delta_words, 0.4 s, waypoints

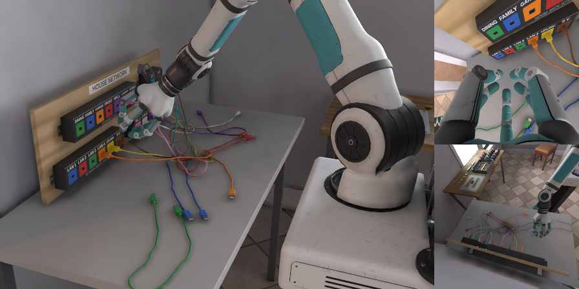R -218 496 1193, -68 73 9, 73 68 -8, 30, tips 0 -23 147, 22 -7 147, 13 19 146, -14 19 147, -22 -7 147. Base. Camera 707, 1 41 91, 100 -3 0

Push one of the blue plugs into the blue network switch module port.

R right 57 down 38 near 23 tipaway 1 ccw 33 tipright 9 open 1t500500500i501500500m501501500r500500500l500500500 B500500500
